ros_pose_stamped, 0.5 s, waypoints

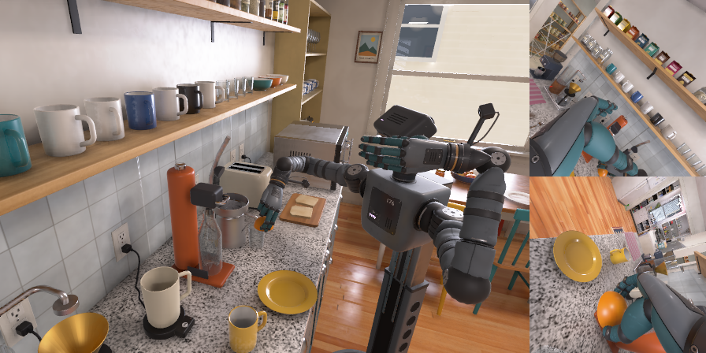R 430 -232 182, 37 -18 -91, 44 90 0, 60, tips 15 7 125, 24 83 126, 6 81 125, -10 43 55, -22 42 51. L 308 110 568, 15 -99 -7, -99 -14 -7, 96, tips 15 12 123, 21 -106 124, 4 -106 125, -13 -107 122, -28 -104 102. Camera 872 615 759, -42 -82 -39, -90 44 4
right_pose: {position: {x: 0.4299, y: -0.2320, z: 0.1817}, orientation: {x: 0.221, y: 0.953, z: -0.047, w: 0.204}}
right_gripper: {position: 0.0596}
right_thumb: {thumb_x: 0.0151, thumb_y: 0.0074, thumb_z: 0.1247}
right_index: {index_x: 0.0236, index_y: 0.0827, index_z: 0.1257}
right_middle: {middle_x: 0.0061, middle_y: 0.0812, middle_z: 0.1254}
right_ring: {ring_x: -0.0105, ring_y: 0.0432, ring_z: 0.0555}
right_little: {little_x: -0.0220, little_y: 0.0421, little_z: 0.0508}
left_pose: {position: {x: 0.3077, y: 0.1096, z: 0.5682}, orientation: {x: 0.538, y: -0.495, z: 0.532, w: 0.428}}
left_gripper: {position: 0.0960}
left_thumb: {thumb_x: 0.0150, thumb_y: 0.0120, thumb_z: 0.1231}
left_index: {index_x: 0.0211, index_y: -0.1056, index_z: 0.1242}
left_middle: {middle_x: 0.0040, middle_y: -0.1062, middle_z: 0.1253}
left_ring: {ring_x: -0.0126, ring_y: -0.1069, ring_z: 0.1215}
left_little: {little_x: -0.0282, little_y: -0.1044, little_z: 0.1022}

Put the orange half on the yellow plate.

right_pose: {position: {x: 0.4248, y: -0.0719, z: 0.0696}, orientation: {x: 0.066, y: 0.976, z: -0.012, w: 0.207}}
right_gripper: {position: 0.0447}
right_thumb: {thumb_x: 0.0158, thumb_y: 0.0215, thumb_z: 0.1245}
right_index: {index_x: 0.0228, index_y: 0.0747, index_z: 0.1253}
right_middle: {middle_x: 0.0061, middle_y: 0.0743, middle_z: 0.1243}
right_ring: {ring_x: -0.0107, ring_y: 0.0435, ring_z: 0.0553}
right_little: {little_x: -0.0216, little_y: 0.0420, little_z: 0.0507}
left_pose: {position: {x: 0.3077, y: 0.1110, z: 0.5682}, orientation: {x: 0.537, y: -0.495, z: 0.533, w: 0.428}}
